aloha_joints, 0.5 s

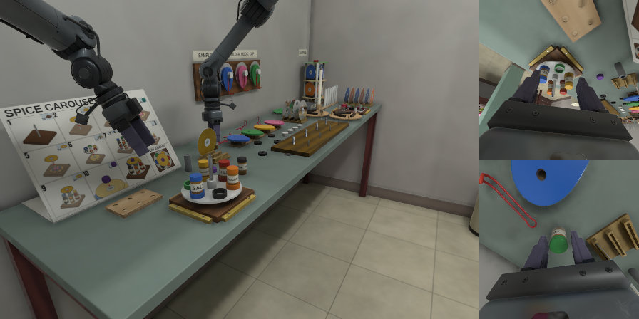R joints 69 31 -124 50 -43 11 60, 531 -373 831, 0 0 -100, -87 50 0, 44. L joints 65 35 -96 95 -67 5 7, 351 103 954, -34 -29 -89, 64 -77 0, 70. Torso joints 593. Base. Camera -257 527 1164, 55 -76 -35, -81 -58 -3
[1.135, 0.608, -1.672, 1.665, -1.178, 0.081, 0.127, 0.75, 1.213, 0.534, -2.173, 0.881, -0.752, 0.199, 1.055, 0.47, 0.593, 0.000, 0.000, 0.000]

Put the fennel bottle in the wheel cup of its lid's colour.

[1.135, 0.608, -1.672, 1.665, -1.178, 0.081, 0.127, 0.75, 1.213, 0.535, -2.172, 0.882, -0.752, 0.198, 1.055, 0.07, 0.593, 0.000, 0.000, 0.000]
